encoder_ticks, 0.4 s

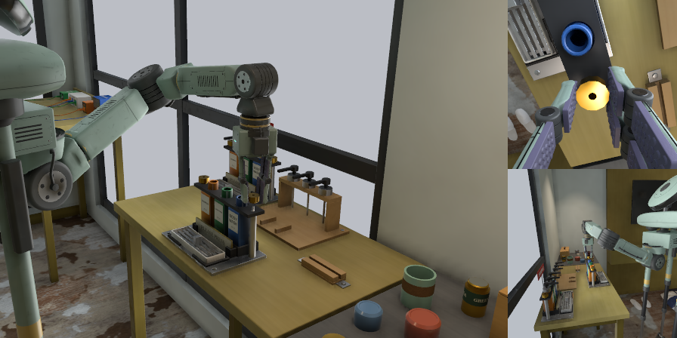R joints -5 117 77 99 62 97 -156, 520 -365 155, 0 0 -100, 84 -55 0, 26. Torso joints 562. Camera -271 -987 545, 75 59 -32, 62 -78 2
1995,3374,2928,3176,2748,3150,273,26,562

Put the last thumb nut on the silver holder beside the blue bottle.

1995,3370,2934,3180,2753,3144,271,20,562
